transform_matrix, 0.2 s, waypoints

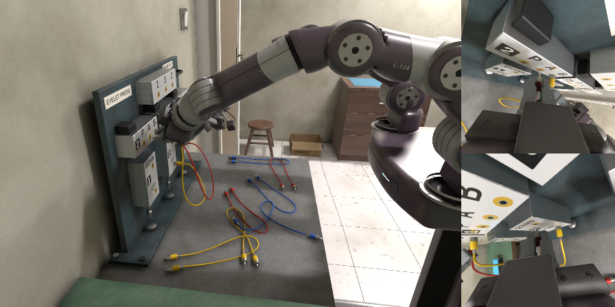R 706 -97 222, 64 50 -59, -1 -76 -65, 13. L 704 77 301, 64 -49 -59, 0 -77 63, 12. Base. Camera 430 777 592, 13 -90 -42, -99 -14 0
right matrix: 0.772 -0.008 0.635 0.706 -0.416 -0.763 0.496 -0.097 0.481 -0.647 -0.592 0.222; gripper: 0.013
left matrix: 0.767 0.001 0.642 0.704 0.407 -0.773 -0.485 0.077 0.496 0.634 -0.594 0.301; gripper: 0.012
base: 0.000 0.000 0.000

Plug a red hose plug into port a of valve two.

right matrix: 0.770 -0.007 0.638 0.715 -0.417 -0.762 0.495 -0.097 0.483 -0.647 -0.590 0.223; gripper: 0.000
left matrix: 0.765 0.001 0.644 0.713 0.409 -0.773 -0.485 0.077 0.497 0.634 -0.592 0.302; gripper: 0.000
